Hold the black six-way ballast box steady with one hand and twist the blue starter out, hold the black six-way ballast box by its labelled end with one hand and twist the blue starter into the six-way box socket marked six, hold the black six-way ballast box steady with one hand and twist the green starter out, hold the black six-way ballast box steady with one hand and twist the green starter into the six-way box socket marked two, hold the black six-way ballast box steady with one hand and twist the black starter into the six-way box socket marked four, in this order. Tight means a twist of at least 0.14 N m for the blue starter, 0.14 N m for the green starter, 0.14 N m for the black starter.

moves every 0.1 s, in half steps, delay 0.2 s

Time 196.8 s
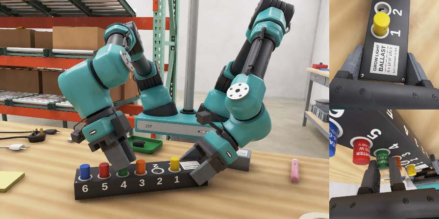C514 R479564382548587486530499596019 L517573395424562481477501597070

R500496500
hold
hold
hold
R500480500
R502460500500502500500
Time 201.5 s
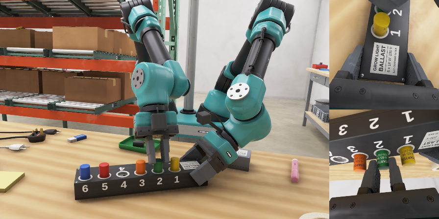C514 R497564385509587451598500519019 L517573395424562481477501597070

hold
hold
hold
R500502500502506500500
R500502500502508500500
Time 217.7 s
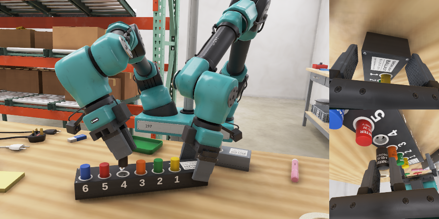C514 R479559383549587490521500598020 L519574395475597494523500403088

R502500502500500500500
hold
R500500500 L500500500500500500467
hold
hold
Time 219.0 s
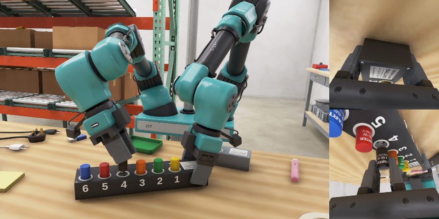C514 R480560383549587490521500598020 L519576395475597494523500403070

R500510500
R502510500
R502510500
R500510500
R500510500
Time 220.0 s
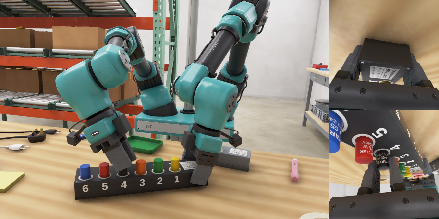C514 R480564383549587489522500598020 L519576395475597494523500403070

R500502498502534500500
R500502498502534500500
R500502498500536500500
R500502498500536500500
R500502500502536498500
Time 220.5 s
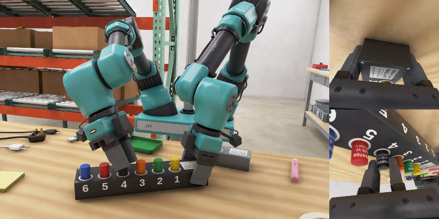C514 R479564382543586475549501587020 L519576395475596493523499403070

R500502500502536498500
R500502500502536500500
R500502500502534500500
R498502500502536498500
R498502500502536498500
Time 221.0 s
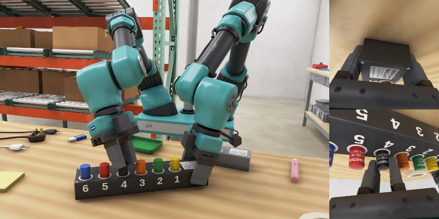C514 R479564381532586462576501566020 L519576395475596493523499403070

R498502500502534500500
R498502500502536500500
R498502502502536498500
R500502502500530498500
R502502502500520498500
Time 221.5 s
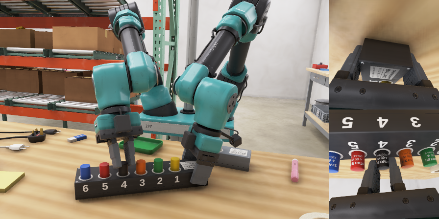C514 R478564381518586453593501537020 L519576395474596493523499403070

R502502502502510498500
R502502502502506500500
hold
hold
R502502500500502500512 L500498498500498500512
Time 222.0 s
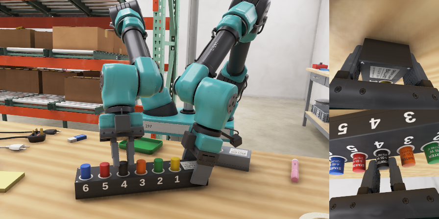C514 R478564381512586451597501526019 L519576395475597494522499403070

hold
hold
hold
R498496500 L500498502
R498482500 L500480502
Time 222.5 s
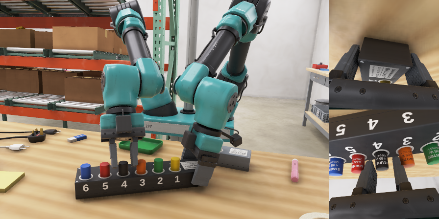C514 R478565381512586451597500525031 L519575395475596493523499403082

R500464500 L500458500
R501452504502500500500 L500442498
R500448508 L500436502
R495444524504500501500 L506426511502500498500
R492448542511500502500 L515424522501500496500
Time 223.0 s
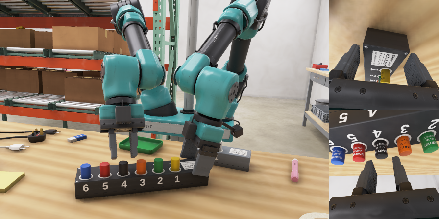C514 R478557382512587452597500525031 L519566395475596493523499403082

R490450553513500503500 L523426534501500496500
R489454555513500503500 L530432545503500493500
R490460551511500502500 L530440545503500493500
R491464545511500502500 L529444541501500494500
R495472534509500502500 L523458532501500494500
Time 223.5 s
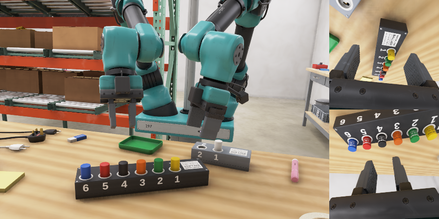C514 R475543394510591460597500525031 L525546404479598495523500403082

R495478526507500503500 L515468523
R498490513 L508484511502500498500
R499496504502500500500
L500500500
hold
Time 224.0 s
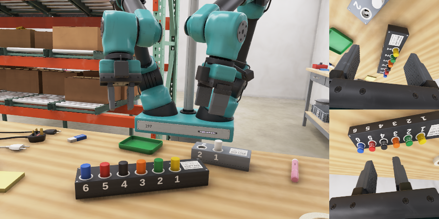C514 R474537401509593465597500525031 L529537411482598495523499403082

hold
hold
hold
hold
hold
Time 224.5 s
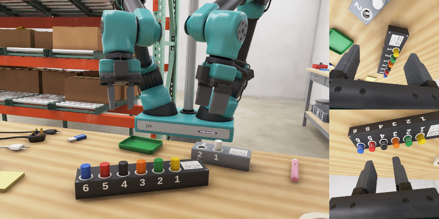C514 R474537401509593465597500525031 L529537411482598495523500403082

hold
hold
hold
hold
hold
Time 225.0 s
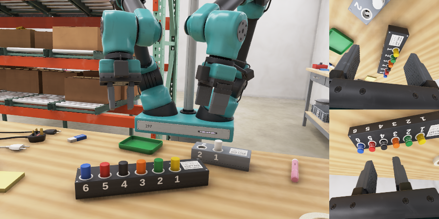C514 R474537401509593465597500525031 L529537411482598495523500403082

done
